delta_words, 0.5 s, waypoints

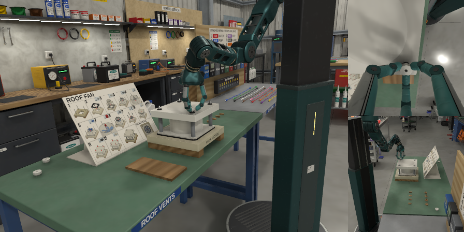R 59 238 1015, -1 100 0, 46 0 -89, 22, tips 0 -20 151, 17 10 151, -16 9 151. Base. Camera 1233, -2 26 97, 100 6 0

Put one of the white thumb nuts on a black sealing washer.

R left 1 down 3 ccw 6 tipright 1 open 6t500496500i503502500m498501501 B500500500
